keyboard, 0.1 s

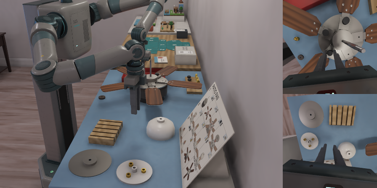R -31 574 1057, 0 100 0, 31 0 95, 28. L -21 631 1549, -1 100 0, 95 1 -31, 28. Base. Camera 771, -1 43 90, 100 1 0

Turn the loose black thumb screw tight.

L> z9
